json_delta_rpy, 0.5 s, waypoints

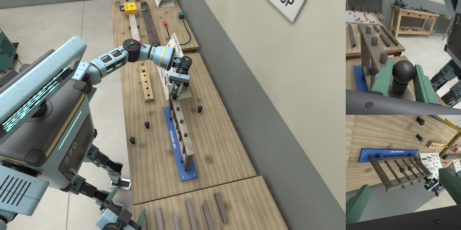R 409 -192 380, -3 76 -65, -85 33 42, 110. L 452 382 302, -10 -98 -18, -99 10 -1, 32. Base. Camera 578 -290 1088, -11 56 -82, 98 20 0

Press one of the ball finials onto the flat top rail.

{"right": {"position": {"x": 0.3, "y": 0.1, "z": 0.4}}, "left": {"position": {"x": -0.7, "y": 0.5, "z": -1.9}, "rotation": {"roll": 0.4, "pitch": 0.4, "yaw": 0.0}, "grip": 0.52}, "base": {"forward": 0.1, "left": 0.2, "turn_left": 0.0}}
